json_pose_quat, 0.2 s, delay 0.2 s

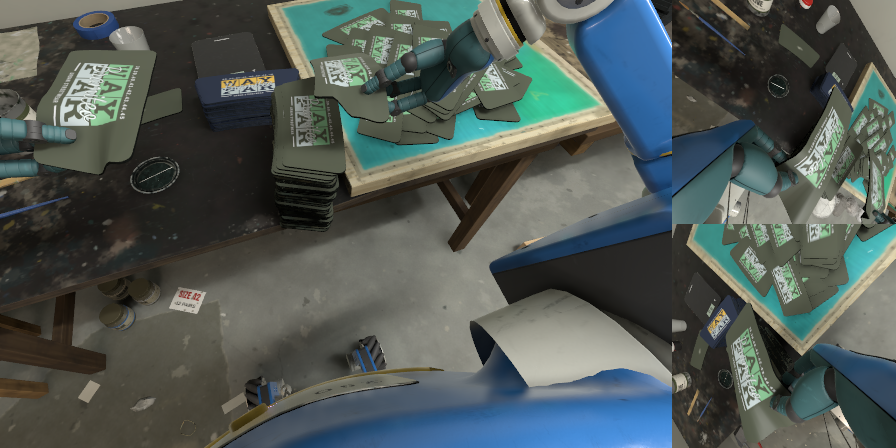R 443 -186 251, 15 97 -21, 24 -25 -94, 0, tips 15 39 124, 21 52 125, 4 53 124. L 421 154 295, 1 -97 -24, -39 -23 89, 0, tips 16 -39 124, 22 -51 126, 5 -53 125. Base. Head -19 59. Camera 116 -22 520, 48 -17 -86, -33 -94 0
{"right": {"position": [0.443, -0.186, 0.251], "rotation": [0.612, -0.777, -0.047, -0.135], "gripper": 0.000, "thumb": [0.015, 0.039, 0.124], "index": [0.021, 0.052, 0.125], "middle": [0.004, 0.053, 0.124]}, "left": {"position": [0.421, 0.154, 0.295], "rotation": [0.603, 0.773, -0.151, 0.126], "gripper": 0.000, "thumb": [0.016, -0.039, 0.124], "index": [0.022, -0.051, 0.126], "middle": [0.005, -0.053, 0.125]}, "base": [0.000, 0.000, 0.000], "head": [-0.336, 1.031]}

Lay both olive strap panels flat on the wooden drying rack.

{"right": {"position": [0.421, -0.238, 0.289], "rotation": [0.606, -0.777, -0.131, -0.112], "thumb": [0.016, 0.050, 0.120], "index": [0.021, 0.045, 0.122], "middle": [0.005, 0.050, 0.123]}, "left": {"position": [0.420, 0.154, 0.295], "thumb": [0.017, -0.052, 0.119], "index": [0.020, -0.041, 0.122], "middle": [0.004, -0.049, 0.123]}}
